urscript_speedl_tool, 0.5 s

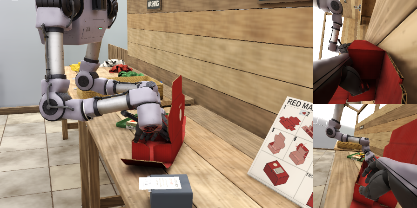R -64 424 1270, -36 84 41, 36 -28 89, 23, tips 15 34 124, 23 77 125, 5 66 127, -13 67 122, -32 68 110. L 52 490 1485, 62 65 -44, 42 19 89, 2, tips 12 -33 124, 21 -52 126, 5 -48 124, -11 -51 121, -38 -92 108. Base. Camera 523, 0 23 97, 100 -1 0

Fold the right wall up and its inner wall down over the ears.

speedl(in_tool([0.026, -0.089, -0.139, -0.19, -0.59, -0.24]), a=5) # right
rq_move(85) # right
set_thumb([0.000, -0.031, 0.001]) # right
set_index([0.004, 0.035, 0.001]) # right
set_middle([0.000, 0.027, -0.003]) # right
set_ring([-0.003, 0.033, 0.000]) # right
set_little([-0.007, 0.031, 0.000]) # right
speedl(in_tool([0.000, 0.000, 0.000, 0.00, 0.00, 0.00]), a=5) # left
rq_move(255) # left
set_thumb([0.000, 0.000, 0.000]) # left
set_index([0.000, 0.000, 0.000]) # left
set_middle([0.000, 0.000, 0.000]) # left
set_ring([0.000, 0.000, 0.000]) # left
set_little([0.001, 0.003, 0.000]) # left
set_base([0.000, 0.000, 0.000])
